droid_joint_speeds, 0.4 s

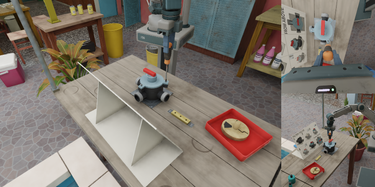R joints -21 43 22 65 -15 75 135, 589 337 268, 0 1 -100, -100 6 0, 30. Torso joints 592. Camera 1201 613 581, -63 -44 -65, -55 83 -3

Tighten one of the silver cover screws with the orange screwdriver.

[0.02, -0.01, 0.08, -0.13, -0.04, 0.16, -0.42, 0.82, 0.001]
